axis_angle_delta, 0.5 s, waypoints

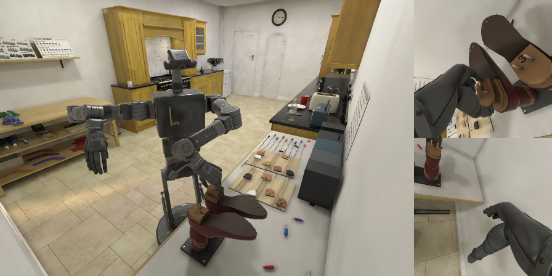R 299 -399 326, 0 0 -100, 100 1 0, 96, tips 15 -12 123, 21 106 124, 4 106 125, -13 107 122, -28 104 102. L 520 17 241, -22 29 -93, -78 -62 -1, 40, tips 13 -8 125, 15 -82 125, 6 -45 63, -10 -43 56, -22 -42 51. Base. Camera 1094 -216 778, -85 30 -44, 34 94 0

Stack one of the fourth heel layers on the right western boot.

right position: 0.0 0.0 0.0
left position: 0.0 0.1 -1.5; rotation: 0.29 -0.94 0.17 0.1; gripper: 2.5; thumb: 0.0 -1.0 0.0; index: 0.0 0.9 -0.1; middle: 0.0 0.0 0.0; ring: 0.0 0.0 0.0; little: 0.0 0.0 0.0
base: 0.0 0.0 0.0
